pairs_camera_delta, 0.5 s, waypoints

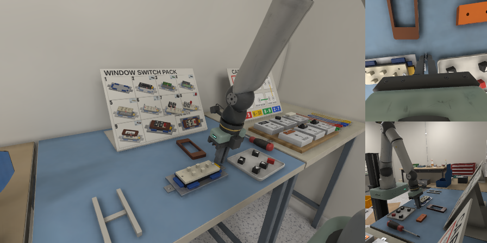R 123 127 616, -15 87 48, 84 -14 53, 9. Camera 346, 6 -93 -36

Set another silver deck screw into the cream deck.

position x=-1 y=-3 z=+4 rotation rx=+0.1 ry=+0.0 rz=+0.0 grip=-3
